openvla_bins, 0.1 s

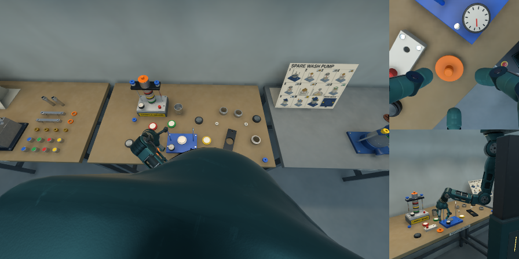R -221 96 812, -2 41 91, 9 91 -40, 56, tips 0 -36 152, 31 18 152, -31 18 152. Base. Camera 885, 0 -45 -89

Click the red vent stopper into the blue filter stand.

114 118 137 128 123 121 97 128 128 128 128 128 128 128 128 128 128 128 128
